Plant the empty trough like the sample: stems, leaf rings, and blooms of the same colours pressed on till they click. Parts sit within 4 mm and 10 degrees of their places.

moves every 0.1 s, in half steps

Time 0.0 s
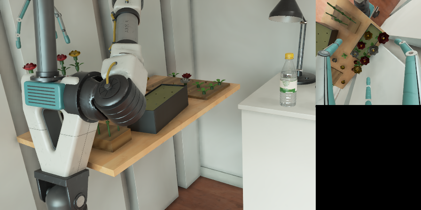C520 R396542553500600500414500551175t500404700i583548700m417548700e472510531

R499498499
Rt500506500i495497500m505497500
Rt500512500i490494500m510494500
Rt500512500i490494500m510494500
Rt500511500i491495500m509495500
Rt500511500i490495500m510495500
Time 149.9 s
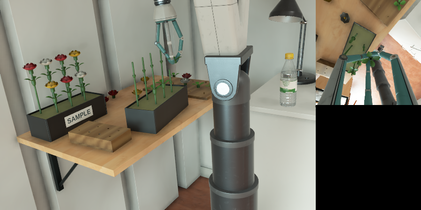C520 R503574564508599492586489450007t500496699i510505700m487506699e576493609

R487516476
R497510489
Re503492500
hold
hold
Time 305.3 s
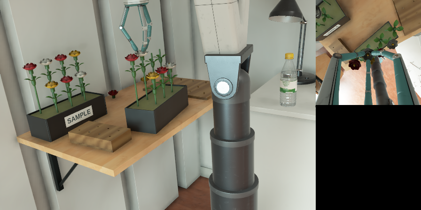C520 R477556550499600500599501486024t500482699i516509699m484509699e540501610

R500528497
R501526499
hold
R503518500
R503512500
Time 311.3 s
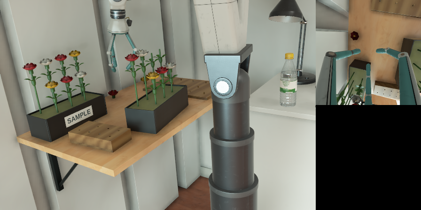C520 R447585603487599507549512414057t500465699i530517699m470518699e545510609

R448608594497552514500e473542488
R451604589497550514500e466540487
R455598582499546513500
R465576566500536511500
R475556546500526508500
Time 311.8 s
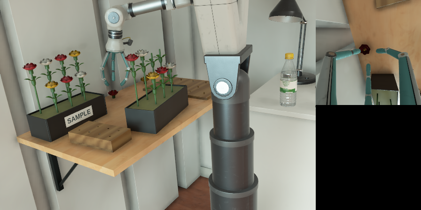C520 R438606621482598510518513402057t500465699i530517699m470518699e538518607

R486530526502516507500
hold
hold
hold
R500496497500500500500
hold
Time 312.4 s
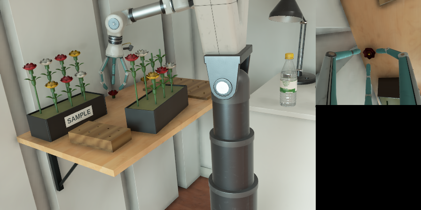C520 R436610624480597511511514402057t500465699i530517699m470518699e537519606

hold
R498506496499508501500
R496516496497516503500
R493528496496522502500
R491536497496520502500
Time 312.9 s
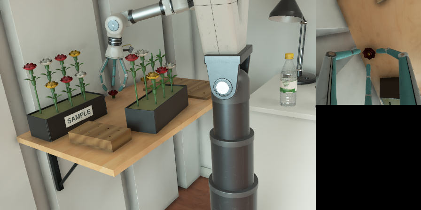C520 R435612624480597511505512401057t500465699i530517699m470518699e536521605

R493534499497514500500
R496530499t500502500i498499500m502499500
R497522500500504500500t500508500i493496500m507496500
R497518500t500502500i499500500m501499500
R497514500t500501500i498499500m502499500
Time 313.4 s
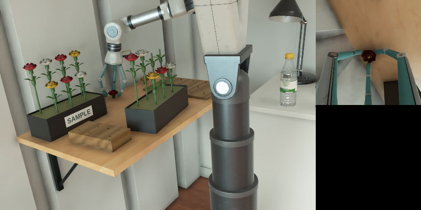C520 R434618625481598511498511401047t500470699i526515699m474515699e533523604

R497512497t500502500i498499500m502499500
R499506499t500504500i496497500m504498500
Rt500504500i496498500m504497500
Rt500504500i496498500m504497500
Rt500501500i498499500m502499500
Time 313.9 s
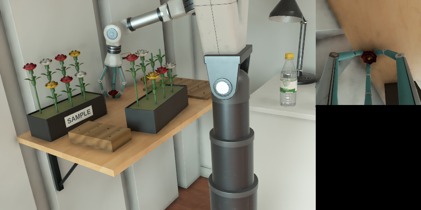C520 R433620625481598511498511401039t500474699i522513699m478513699e532524603

Rt500501500
Ri499499500m501500500
Rt500501500m502499500
Rt500501500m501499500
Ri499499500m501499500
Rt500501500i498499500m501499500
Ri500501500m499500500
Ri501501500m499501500
Rm499501500
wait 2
R501484499
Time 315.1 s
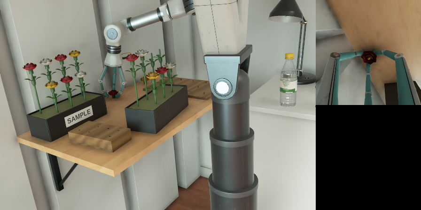C520 R433620625481598511498511401034t500476699i520512699m480512699e532524603

R503468497
R504444493501494499500
R511428486501486499500
R522418471501472496500
R536416457501460493500
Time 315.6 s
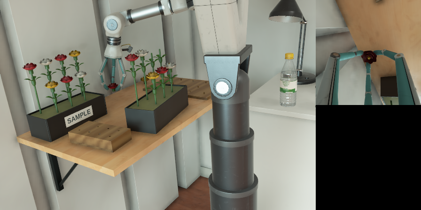C520 R435609623481598510507512401034t500476699i520512699m480512699e535520605

R546416444503452491500
R550420437504448490500
R554422432504446490500
R555424431501446490500
R557428430500446492500
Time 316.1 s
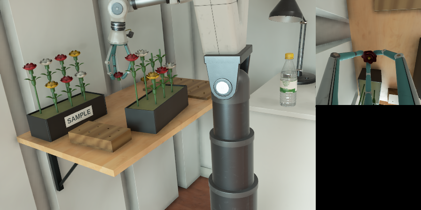C520 R444596612484598507537513408034t500476699i520512699m480512699e544513609

R559428429500446492500
R558430428500446492500
R558430428500446492500
R558432428501446493500
R558432428500446494500
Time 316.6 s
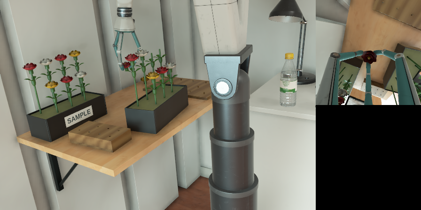C520 R456581597487599502571511430034t500476699i520512699m480512699e552508610

R559434427500446494500
R561434425498444493500
R559436424497444494500
R559434427497446494500e531474502
R561436425498446496500e531472502
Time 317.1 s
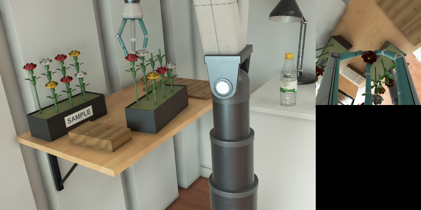C520 R467569583491600497592508460034t500476699i520512699m480512699e558504611

R561436425498446496500
R562438424497446497500
R561440422496446496500
R562442424496446496500
R559446427496448499500
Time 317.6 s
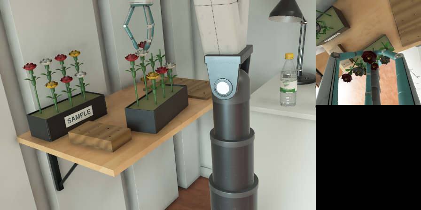C520 R479557569494600493600506496034t500476699i520512699m480512699e562499611

R551460435496454499500
R541474448496466499500
R526486467499478499500
hold
hold
